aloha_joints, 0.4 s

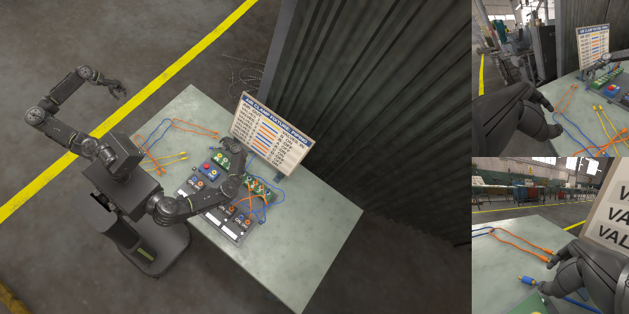R joints 62 27 -81 54 121 -43 -22, 603 -71 65, -31 49 -82, 84 54 0, 14, tips 12 20 105, 13 58 106, 5 37 62, -8 34 55, -18 33 50. L joints 108 106 -99 104 127 -70 -8, 374 420 318, -15 -55 -82, -97 25 0, 14, tips 12 -21 104, 13 -58 105, 5 -36 62, -9 -34 55, -18 -33 50. Torso joints 847. Base. Camera -66 -526 1652, 38 19 -90, 62 -78 10
[1.885, 1.848, -1.733, 1.819, 2.224, -1.220, -0.146, 0.17, 0.012, -0.021, 0.104, 0.013, -0.058, 0.105, 0.005, -0.036, 0.062, -0.009, -0.034, 0.055, -0.018, -0.033, 0.050, 1.075, 0.468, -1.413, 0.939, 2.111, -0.744, -0.378, 0.18, 0.012, 0.020, 0.105, 0.013, 0.058, 0.106, 0.005, 0.037, 0.062, -0.008, 0.034, 0.055, -0.018, 0.033, 0.050, 0.847, 0.000, 0.000, 0.000]

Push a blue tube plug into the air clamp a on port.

[1.884, 1.848, -1.736, 1.818, 2.225, -1.218, -0.149, 0.17, 0.012, -0.021, 0.104, 0.013, -0.057, 0.105, 0.005, -0.036, 0.061, -0.009, -0.034, 0.054, -0.018, -0.033, 0.050, 1.056, 0.456, -1.426, 0.952, 2.089, -0.695, -0.358, 0.18, 0.012, 0.020, 0.105, 0.013, 0.058, 0.106, 0.005, 0.037, 0.062, -0.008, 0.034, 0.055, -0.018, 0.033, 0.051, 0.847, 0.000, 0.000, 0.000]
